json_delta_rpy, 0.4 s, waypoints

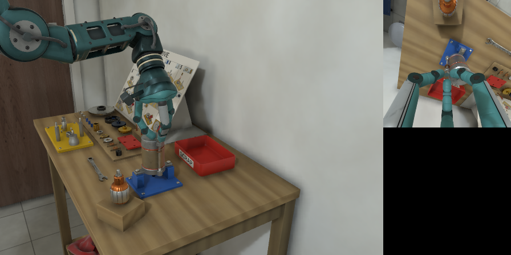R 565 -5 159, 7 1 -100, 16 99 2, 14, tips 0 -15 152, 13 8 152, -13 8 152. Base. Camera 187 -659 494, 54 75 -39, 81 -58 2

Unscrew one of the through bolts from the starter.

{"arm": {"position": {"x": 1.0, "y": -0.6, "z": -5.9}, "rotation": {"roll": 1.7, "pitch": 1.7, "yaw": -35.3}, "grip": 0.04, "thumb": {"thumb_x": 0.0, "thumb_y": 4.0, "thumb_z": 0.0}, "index": {"index_x": -3.9, "index_y": -1.9, "index_z": 0.0}, "middle": {"middle_x": 4.0, "middle_y": -2.0, "middle_z": 0.0}}, "base": {"forward": -0.1, "left": 0.0, "turn_left": -0.1}}
